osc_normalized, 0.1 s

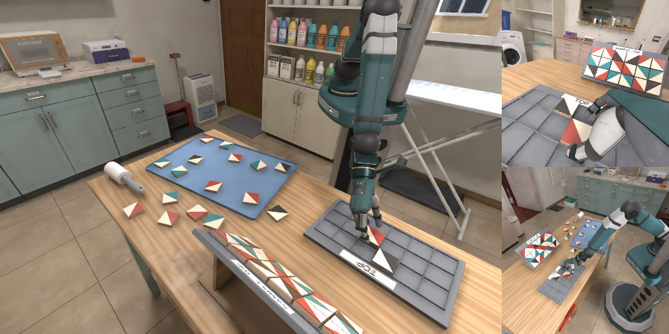R 238 611 44, -30 41 -86, 80 60 0, 39, tips 15 10 124, 15 84 125, 6 43 73. Base. Camera 615 986 554, -12 -81 -58, -99 15 -1

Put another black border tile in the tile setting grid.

[0.089, -0.060, 0.042, -0.024, -0.022, -0.030, 0.17, 0.000, 0.000, 0.000, 0.000, 0.000, 0.000, 0.000, 0.000, 0.000, 0.000, 0.000, 0.000]
